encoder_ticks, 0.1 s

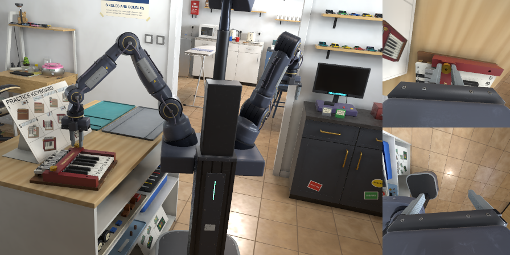R joints 32 -9 2 104 -18 76 -27, 286 -426 1108, 0 0 -100, 0 -100 0, 110. L joints 95 16 -16 99 15 48 -122, -55 603 929, 0 0 -100, -7 -100 0, 23. Torso joints 535. Base. Camera -1402 216 1544, 93 -8 -35, -5 -100 8
2410,1947,2071,3228,1849,2909,1742,110,3127,2225,1864,3172,2217,2597,663,23,535,0,0,2048

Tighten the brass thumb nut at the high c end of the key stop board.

2410,1946,2071,3228,1849,2909,1742,110,3168,2225,1912,3169,2196,2595,382,0,535,0,0,2048
